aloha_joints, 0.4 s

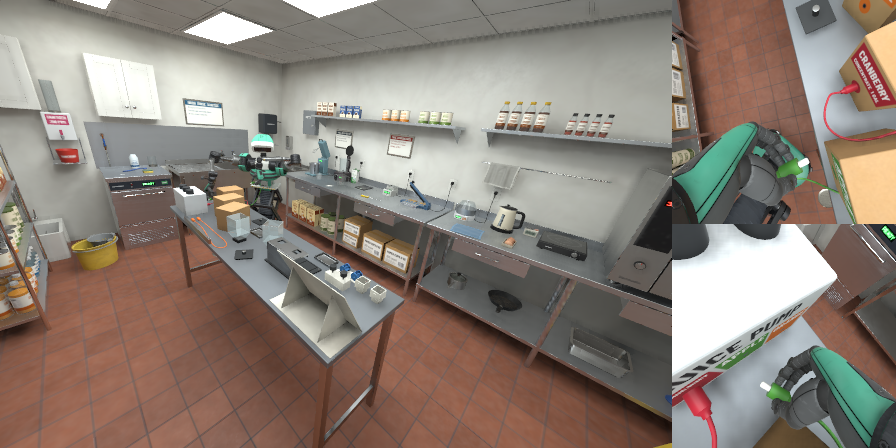R joints 115 45 -125 85 -87 77 -35, 567 -290 937, 23 36 -90, -24 -88 -41, 15, tips 14 30 124, 23 60 125, 5 60 126, -10 43 56, -22 42 51. L joints 128 43 -107 116 112 -80 145, 403 51 1086, -9 -65 -76, -23 -73 65, 16, tips 15 -29 124, 24 -59 125, 6 -61 126, -11 -43 56, -22 -42 51. Torso joints 273. Base. Camera 2564 1046 1679, -92 -8 -38, -12 99 9
[2.237, 0.750, -1.863, 2.021, 1.961, -1.401, 2.528, 0.16, 0.015, -0.029, 0.124, 0.024, -0.059, 0.125, 0.006, -0.061, 0.126, -0.011, -0.043, 0.056, -0.022, -0.042, 0.051, 2.007, 0.780, -2.182, 1.475, -1.512, 1.347, -0.607, 0.16, 0.014, 0.030, 0.124, 0.023, 0.060, 0.125, 0.005, 0.060, 0.126, -0.010, 0.043, 0.056, -0.022, 0.042, 0.051, 0.273, 0.000, 0.000, 0.000]

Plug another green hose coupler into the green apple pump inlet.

[2.135, 0.641, -1.931, 2.172, 1.811, -1.278, 2.594, 0.01, 0.018, -0.057, 0.113, 0.022, -0.047, 0.121, 0.005, -0.047, 0.119, -0.011, -0.043, 0.056, -0.022, -0.042, 0.051, 2.005, 0.780, -2.183, 1.473, -1.512, 1.345, -0.608, 0.00, 0.016, 0.058, 0.113, 0.022, 0.048, 0.121, 0.005, 0.045, 0.119, -0.010, 0.043, 0.056, -0.022, 0.042, 0.051, 0.274, 0.000, 0.000, 0.000]
